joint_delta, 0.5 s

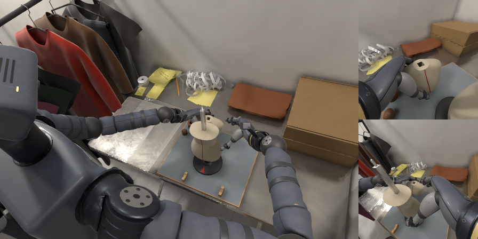R joints 49 61 -66 96 121 -37 -1, 518 -176 259, -26 71 -66, 94 35 1, 96, tips 15 -18 119, 21 111 122, 4 113 122, -13 113 118, -28 111 98. L joints 32 15 -52 72 23 -28 57, 618 -20 95, 12 -59 -80, -99 0 -14, 85, tips 16 4 125, 21 -98 125, 4 -95 125, -13 -90 121, -28 -105 102. Torso joints 793. Base. Camera 44 -444 1005, 45 47 -76, 59 -79 -14

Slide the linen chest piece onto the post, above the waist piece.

R500500500500500500499500t500500500i500504498m500501500r500500500l500500500 L542571528710534320545485t502454497i499526501m501513500r500505500l500501500 B500500500
